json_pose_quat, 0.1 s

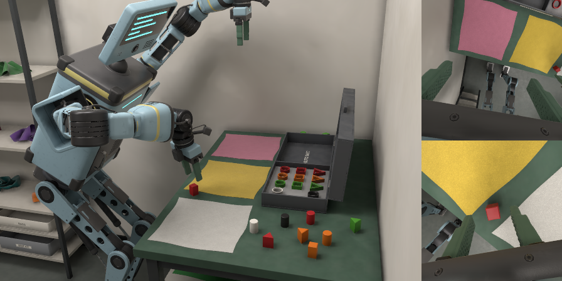R 462 -193 77, 12 17 -98, 79 -62 -1, 53. L 559 212 452, 0 0 -100, 0 -100 0, 110. Base. Camera 888 -1422 718, -26 89 -37, 96 26 -5
{"right": {"position": [0.462, -0.193, 0.077], "rotation": [0.051, -0.895, -0.434, -0.093], "gripper": 0.053}, "left": {"position": [0.559, 0.212, 0.452], "rotation": [0.000, 1.000, 0.000, 0.001], "gripper": 0.110}, "base": [0.000, 0.000, 0.000]}

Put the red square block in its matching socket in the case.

{"right": {"position": [0.462, -0.194, 0.058], "rotation": [0.053, -0.893, -0.437, -0.097], "gripper": 0.047}}
